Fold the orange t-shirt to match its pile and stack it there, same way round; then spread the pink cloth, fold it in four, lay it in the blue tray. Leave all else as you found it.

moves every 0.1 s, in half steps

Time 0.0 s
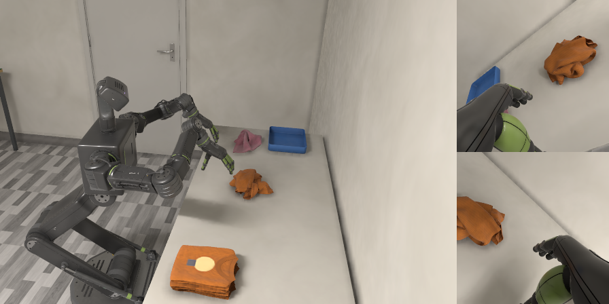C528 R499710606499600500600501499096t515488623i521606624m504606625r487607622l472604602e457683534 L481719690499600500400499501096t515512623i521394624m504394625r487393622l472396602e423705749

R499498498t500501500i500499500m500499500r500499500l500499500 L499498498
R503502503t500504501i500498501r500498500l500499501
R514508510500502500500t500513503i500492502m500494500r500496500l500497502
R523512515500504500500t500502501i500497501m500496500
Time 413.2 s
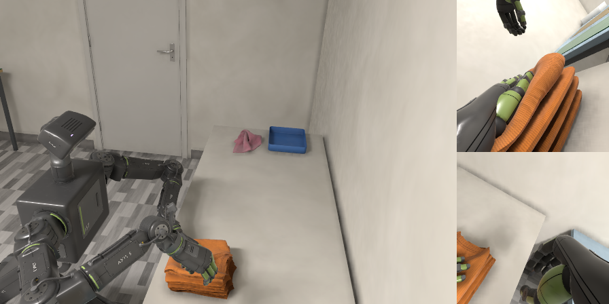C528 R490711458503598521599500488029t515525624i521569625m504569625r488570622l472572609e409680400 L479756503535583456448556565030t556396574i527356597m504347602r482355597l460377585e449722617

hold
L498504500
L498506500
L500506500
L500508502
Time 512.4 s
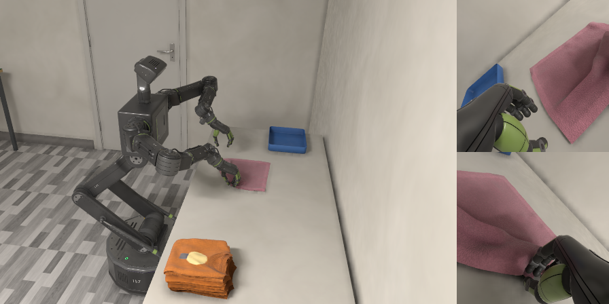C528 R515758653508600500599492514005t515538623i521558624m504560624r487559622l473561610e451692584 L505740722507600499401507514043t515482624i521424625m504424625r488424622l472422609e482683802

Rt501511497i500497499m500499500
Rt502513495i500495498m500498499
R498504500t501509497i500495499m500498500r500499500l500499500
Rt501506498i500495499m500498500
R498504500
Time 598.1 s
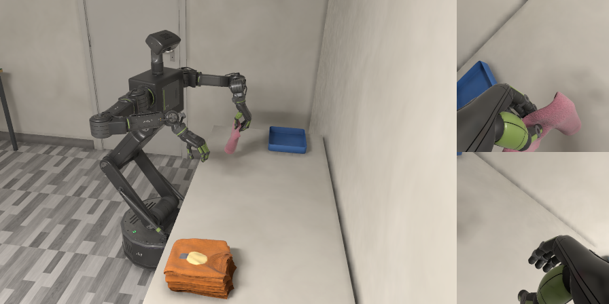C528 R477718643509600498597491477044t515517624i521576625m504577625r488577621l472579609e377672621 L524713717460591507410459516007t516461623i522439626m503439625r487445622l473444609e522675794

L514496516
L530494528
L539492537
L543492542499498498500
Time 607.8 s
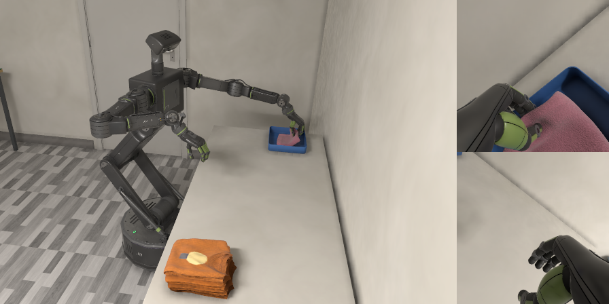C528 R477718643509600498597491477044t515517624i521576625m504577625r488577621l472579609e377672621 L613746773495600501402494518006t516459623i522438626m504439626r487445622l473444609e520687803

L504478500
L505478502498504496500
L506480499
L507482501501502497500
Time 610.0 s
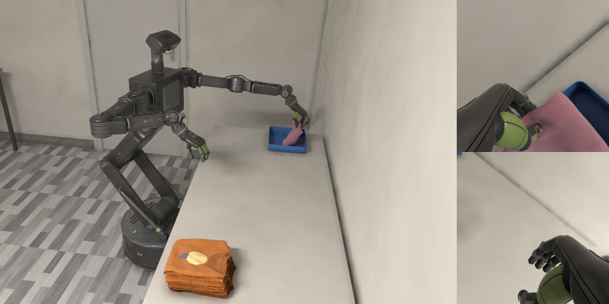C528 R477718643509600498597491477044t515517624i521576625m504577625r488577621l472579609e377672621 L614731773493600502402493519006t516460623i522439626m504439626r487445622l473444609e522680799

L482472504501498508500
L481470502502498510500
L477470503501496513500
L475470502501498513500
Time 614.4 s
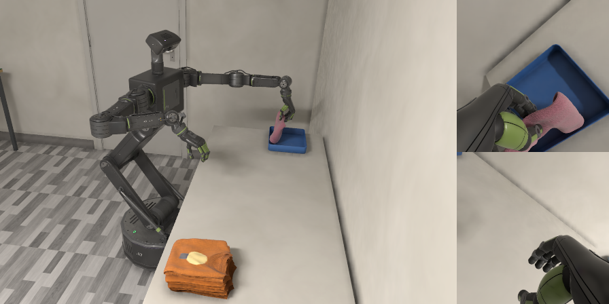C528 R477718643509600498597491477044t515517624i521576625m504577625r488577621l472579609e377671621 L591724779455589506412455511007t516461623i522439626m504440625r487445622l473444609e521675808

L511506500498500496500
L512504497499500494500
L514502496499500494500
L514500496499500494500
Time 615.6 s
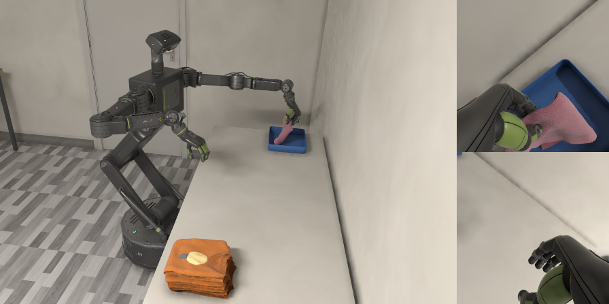C528 R477718643509600498597491477044t515517624i521576625m504577625r488577621l472579609e377671621 L602729776468595505406468512006t516461623i522439626m504439626r487445622l473444609e522676800

L507506497499500494500
L506504499499500494500
L505504498499500494500
L504504500
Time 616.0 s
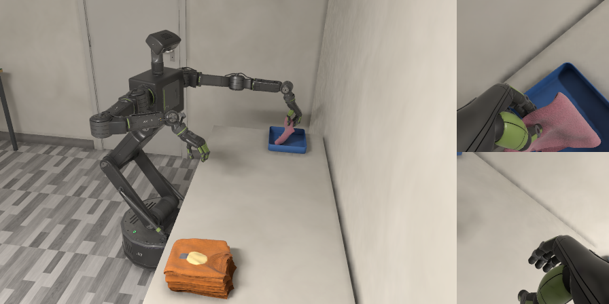C528 R477718643509600498597491477044t515517624i521576625m504577625r488577621l472579609e377671621 L604731775472596504405472512006t516460623i522439626m504439626r487445622l473444609e522677800

L502502499498500496500
hold
hold
hold
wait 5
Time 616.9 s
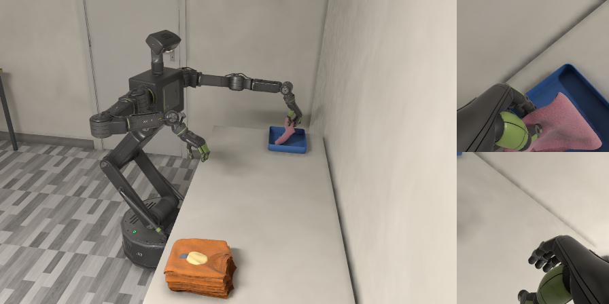C528 R477718643509600498597491477044t515517624i521576625m504577625r488577621l472579609e377671621 L604731775473596504405473513006t516460623i522439626m504439626r487445622l473444609e522678801

L500500500499502498500
L504502498500504496500
L505504496500504496500
L505506496499504494500
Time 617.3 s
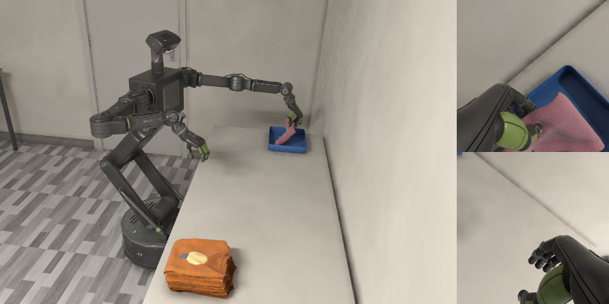C528 R477718643509600498597491477044t515517624i521576625m504577625r488577621l472579609e377671621 L605732774475597504404475515006t516460623i522439626m504439626r487445622l473444609e522678800

L505506496499506492500
L505508498497508493500
L505508496497508493500
L506508495499506492500
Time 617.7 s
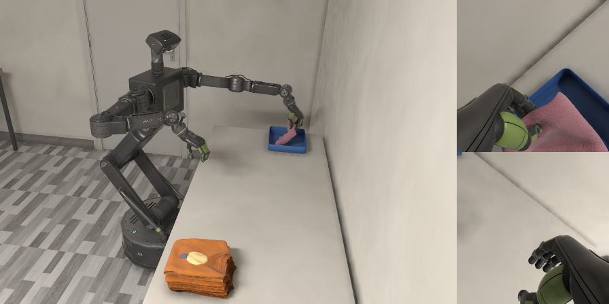C528 R477718643509600498597491477044t515517624i521576625m504577625r488577621l472579609e377671621 L607734773481598504404481520006t516460623i522439626m504439626r487445622l473444609e522680802

L507510497499506492500
L505512496499506492500
L505512498499506492500
L505510498498504495500
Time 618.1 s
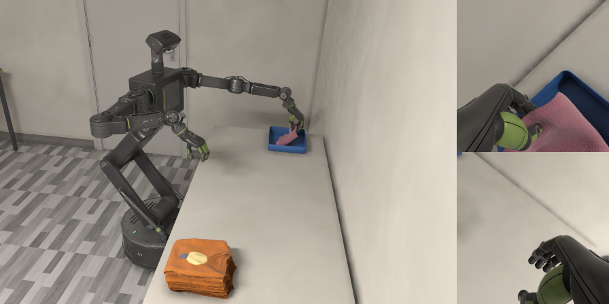C528 R477718643509600498597491477044t515517624i521576625m504577625r488577621l472579609e377671621 L610737772487599504404487525006t517460623i522439626m504439626r487445622l473444609e521683803

L505512498498504495500
L505512496499506492500
L505514498499506494500
L505512498498504495500
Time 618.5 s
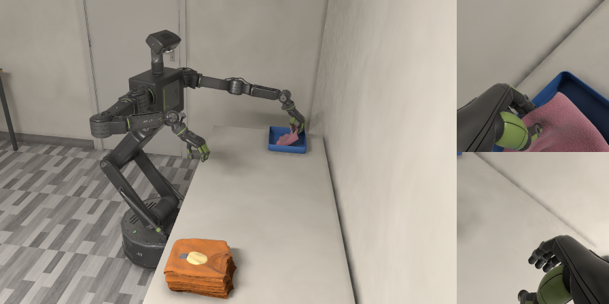C528 R477718643509600498597491477044t515517624i521576625m504577625r488577621l472579609e377671621 L611741771492600503405491529006t517460623i522439626m504439626r487445622l473444609e521685802

L503512497498502495500
L502512499498502495500
L501512502498502495500
L501512502498502496500
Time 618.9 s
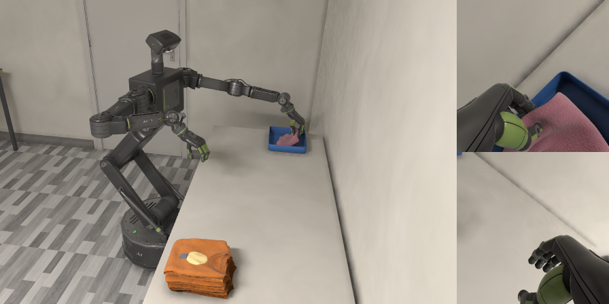C528 R477718643509600498597491477044t515517624i521576625m504577625r488577621l472579609e377671621 L612744771495600501405495530006t517460623i522439626m504439626r487445622l473444609e521687802

L502510499498502496500
L501510497
L500510500500500496500
L498508501
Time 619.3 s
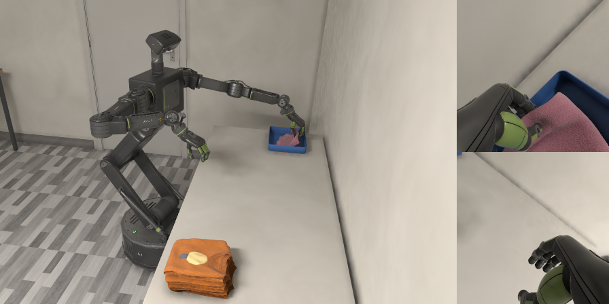C528 R477718643509600498597491477044t515517624i521576625m504577625r488577621l472579609e377671621 L613747770498600501405498531006t517459623i522438626m504439626r487445622l473444609e520688802

hold
L498498501
hold
hold
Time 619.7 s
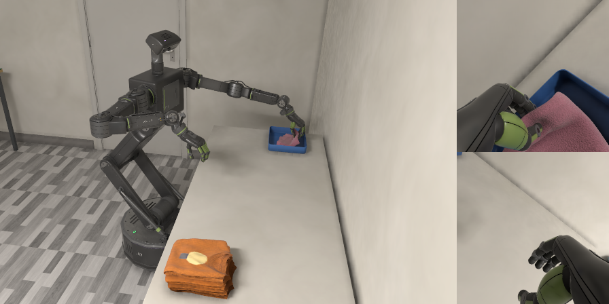C528 R477718643509600498597491477044t515517624i521576625m504577625r488577621l472579609e377671621 L613747770498600501405498531006t517459623i522438626m504439626r487445622l473444609e520689802

hold
hold
L495484504499498503500
L494472505500496504500
L492464506500494504500
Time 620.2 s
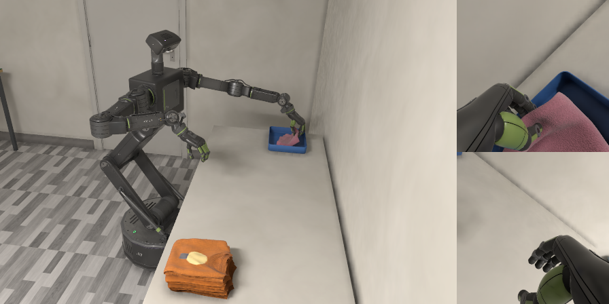C528 R477718643509600498597491477044t515517624i521576625m504577625r488577621l472579609e377671621 L613743770496600501404496529006t517459623i522438626m504439626r487445622l473444609e520688803

L489464505501494506500e504476509
L488462508502492505500
L488460508502492505500
L485458507501492508500
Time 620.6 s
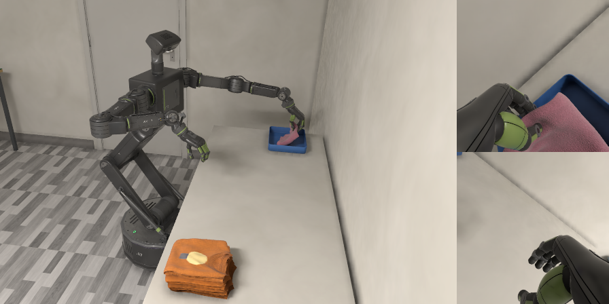C528 R477718643509600498597491477044t515517624i521576625m504577625r488577621l472579609e377672621 L611736771492600502403492524006t517460623i522439626m504439626r487445622l473444609e521683806

L481458506501494508500
L479456507501494508500
L477456508501494508500
L473454508501494508500
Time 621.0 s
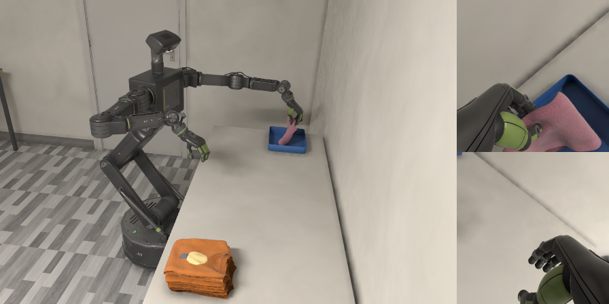C528 R477718643509600498597491477044t515517624i521576625m504577625r488577621l472579609e377672621 L606727773486599503403486519006t516460623i522439626m504439626r487445622l473444609e521679809

L468456508501496508500
L466460507501496508500
L466464507501496508500
L462466508501496506500
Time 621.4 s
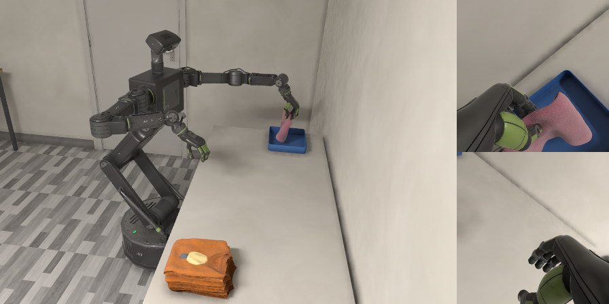C528 R477718643509600498597491477044t515517624i521576625m504577625r488577621l472579609e377672621 L598718774479598503403479515006t516460623i522439626m504439626r487445622l473444609e520675815

L456466509
L452468510499500503500
L451470509500500504500e487488539
L450478507500498504500e486488537
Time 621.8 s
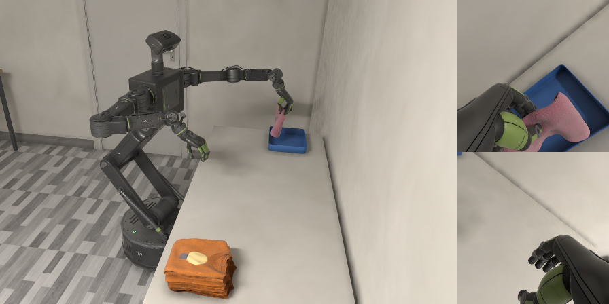C528 R477718643509600498597491477044t515517624i521576625m504577625r488577621l472579609e377672621 L588712776478597503404478514006t516460623i522439626m504439626r487445622l473444609e517673825

L449484508500498504500
L447492508
L447496508500500504500
L444500507
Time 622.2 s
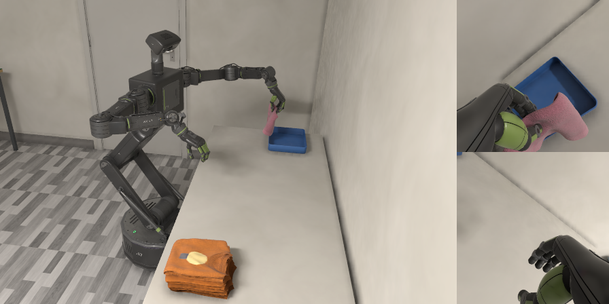C528 R477718643509600498597491477044t515517624i521576625m504577625r488577621l472579609e377672621 L578711778476597503404476513006t516460623i522439626m504439626r487445622l473444609e514673833

L444502507500500504500
L450502507
L461504506502500504500
L475508502502500504500
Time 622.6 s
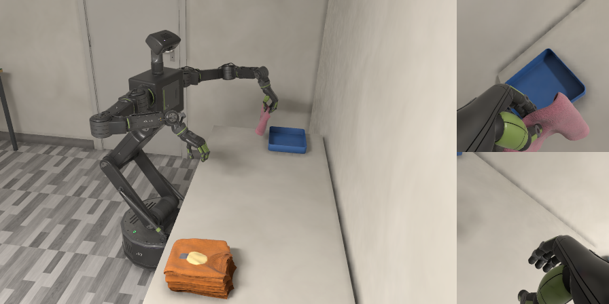C528 R477718643509600498597491477044t515517624i521576625m504577625r488577621l472579609e377672621 L567712779474596503404474513006t516460623i522439626m504439626r487445622l473444609e510674840

L485514500500500504500
L492524501500500504500
L495532502500500504500
L496536502500500504500
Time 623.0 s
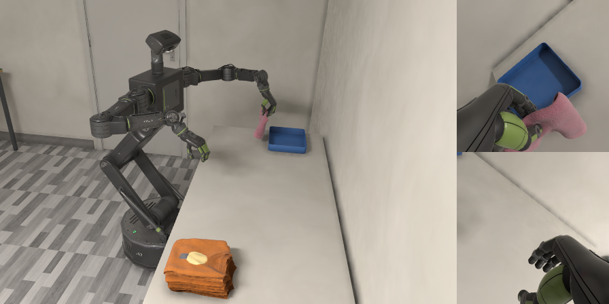C528 R477718643509600498597491477044t515517624i521576625m504577625r488577621l472579609e377672621 L565718779470595503405470513006t516461623i522439626m504439626r487445622l473444609e509676840

L498534501
L498520501
L498506501
hold
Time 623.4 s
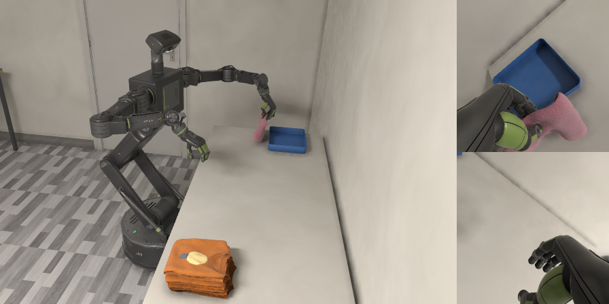C528 R477718643509600498597491477044t515517624i521576625m504577625r488577621l472579609e377672621 L565722779470595503406469513006t516461623i522439626m504439626r487445622l473444609e509678841

hold
hold
hold
hold
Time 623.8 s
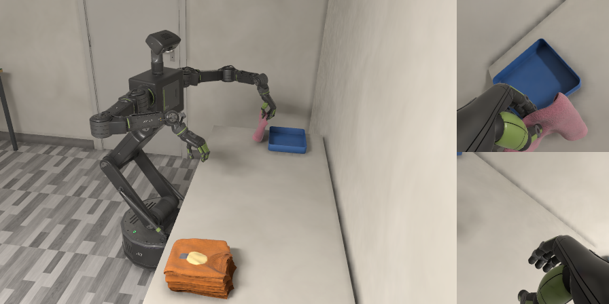C528 R477718643509600498597491477044t515517624i521576625m504577625r488577621l472579609e377672621 L565722779470595503406469513006t516461623i522439626m504439626r487445622l473444609e509678841

hold
hold
hold
hold
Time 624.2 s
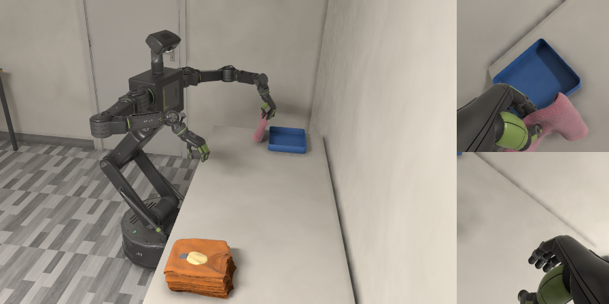C528 R477718643509600498597491477044t515517624i521576625m504577625r488577621l472579609e377672621 L565722779470595503406469513006t516461623i522439626m504439626r487445622l473444609e509678841

hold
hold
hold
hold
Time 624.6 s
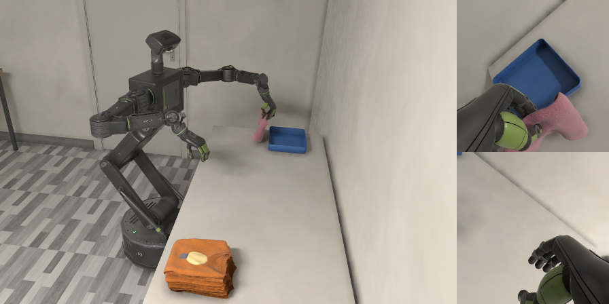C528 R477718643509600498597491477044t515517624i521576625m504577625r488577621l472579609e377672621 L565722779470595503406469513006t516461623i522439626m504439626r487445622l473444609e509678841

hold
hold
hold
hold
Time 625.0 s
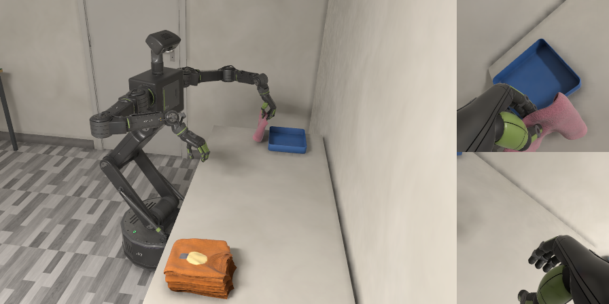C528 R477718643509600498597491477044t515517624i521576625m504577625r488577621l472579609e377672621 L565722779470595503406469513006t516461623i522439626m504439626r487445622l473444609e509678841

hold
hold
hold
hold
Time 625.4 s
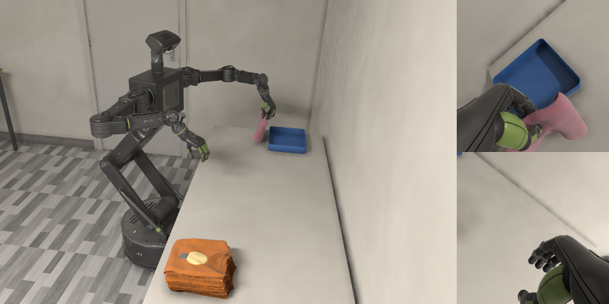C528 R477718643509600498597491477044t515517624i521576625m504577625r488577621l472579609e377672621 L565722779470595503406469513006t516461623i522439626m504439626r487445622l473444609e509678841

hold
hold
L504498500501500502500
L511498500502500504500
L513498499502500504500
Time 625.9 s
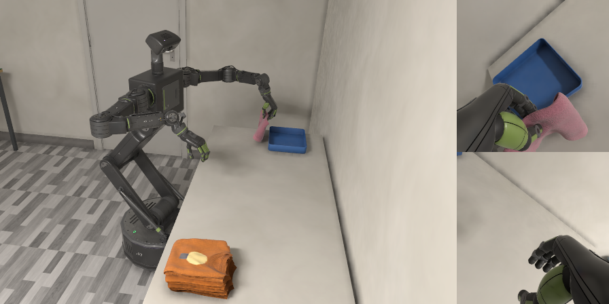C528 R477718643509600498597491477044t515517624i521576625m504577625r488577621l472579609e377672621 L566722779468595504406468513006t516461623i522439626m504439626r487445622l473444609e510678839

L513500499502500504500
L515500500500500504500
L517500499500500504500
L517500499502500504500
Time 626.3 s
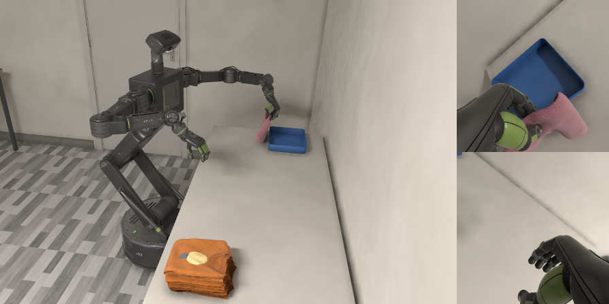C528 R477718643509600498597491477044t515517624i521576625m504577625r488577621l472579609e377672621 L570723779465594504407465513006t516461623i522439626m504439626r487445622l473444609e512678836

L517500499502500504500e513490479
L517502499502500504500e511492480
L517502499500500504500
L519504498501500506500
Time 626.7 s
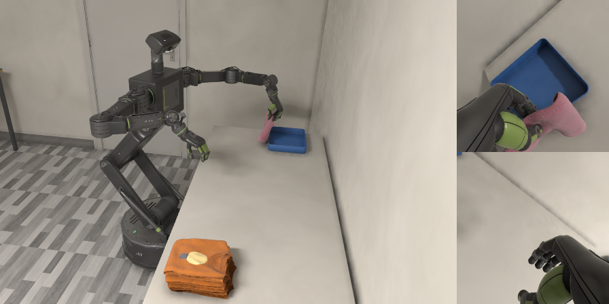C528 R477718643509600498597491477044t515517624i521576625m504577625r488577621l472579609e377671621 L575724778461592505409461512007t516461623i522439626m504440626r487445622l473444609e515677831

L520504500
L519504498501500502500
L519506498501500502500
L519506498501500502500
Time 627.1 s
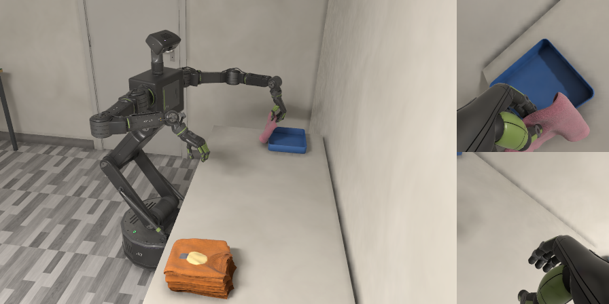C528 R477718643509600498597491477044t515517624i521576625m504577625r488577621l472579609e377671621 L579725778459591506410459512007t516461623i522439626m504440626r487445622l473444609e517677826

L518508496
L519510498501498502500
L519512498
L518512496501500502500
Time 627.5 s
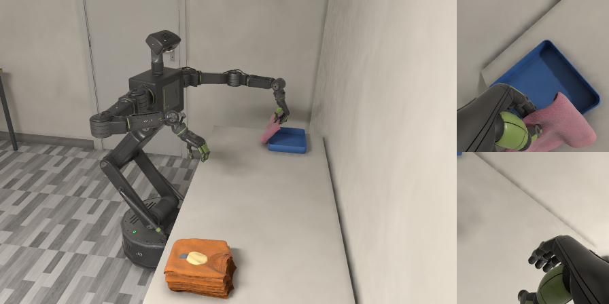C528 R477718643509600498597491477044t515517624i521576625m504577625r488577621l472579609e377671621 L584728777458590506410457511007t516461623i522439626m504440626r487445622l473444609e519678820

L518512496
L516512497
L515512500
L515512500499500498500
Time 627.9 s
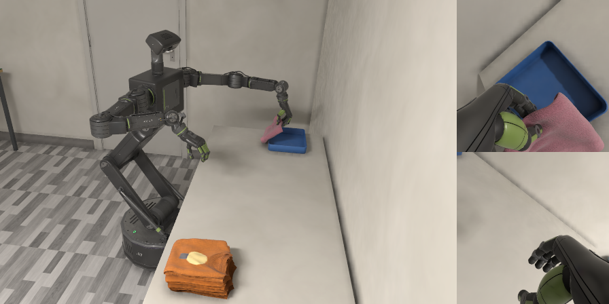C528 R477718643509600498597491477044t515517624i521576625m504577625r488577621l472579609e377671621 L588731776457590506411457511007t516461623i522439626m504440626r487445622l473444609e520679814

L514512498
L514512498499500498500
L514512498500500496500
L514512498
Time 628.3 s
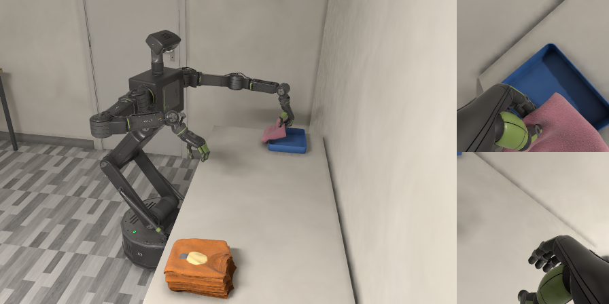C528 R477718643509600498597491477044t515517624i521576625m504577625r488577621l472579609e377671621 L592734776459591506410459512006t516461623i522439626m504440626r487445622l473444609e521680810

L513512499
L512510497498500496500
L512510497
L511508500500500496500
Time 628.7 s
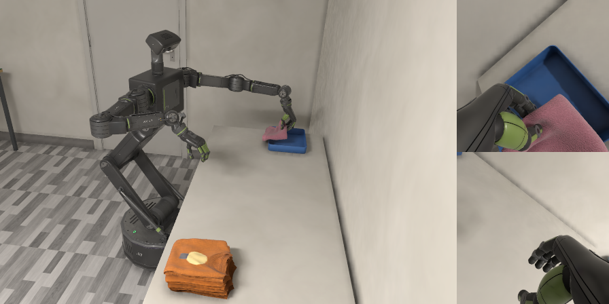C528 R477718643509600498597491477044t515517624i521576625m504577625r488577621l472579609e377671621 L594737775460592505409460512006t516461623i522439626m504440626r487445622l473444609e521680805

L511508500499500494500
L509508500499500494500
L509508500499500494500
L507508501499500494500
